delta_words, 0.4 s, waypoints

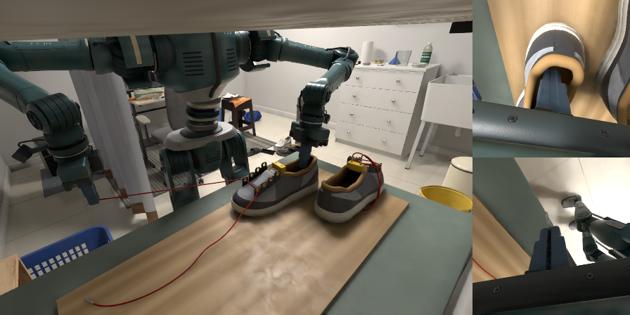R -346 309 450, -6 99 14, -41 -15 90, 3. L 186 356 653, -13 99 -7, 49 0 -87, 0. Base. Camera 447, -2 45 89, 100 6 0

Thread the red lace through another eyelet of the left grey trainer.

R left 28 up 3 near 9 ccw 2 close 3 L right 0 B500500500
